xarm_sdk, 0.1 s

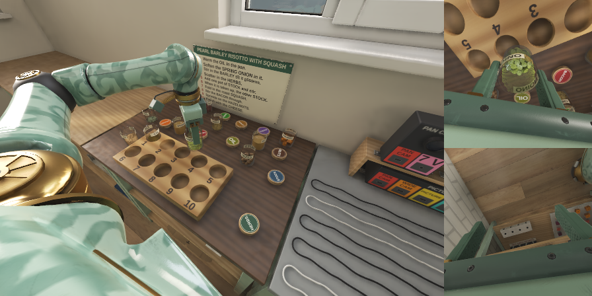R 29 -605 729, 0 -1 -100, -1 100 -1, 110. L 408 383 964, 1 -1 -100, 50 87 0, 55. Base. Head 40 45. Camera 155 52 1310, 54 45 -71, 64 -77 0
right.set_servo_cartesian([28.7, -604.9, 728.6, -179.5, 0.2, -179.5])
right.set_gripper_position(850)
left.set_servo_cartesian([408.5, 383.2, 964.3, -179.8, 0.6, 150.3])
left.set_gripper_position(427)
base.move(0.0, 0.0, 0.0)
head.move(40.1, 45.1)

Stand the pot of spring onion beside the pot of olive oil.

right.set_servo_cartesian([28.7, -605.1, 728.4, -179.5, 0.2, -179.4])
left.set_servo_cartesian([396.2, 435.3, 958.0, -180.0, 0.4, 150.3])
left.set_gripper_position(307)
base.move(0.1, -0.2, 0.0)
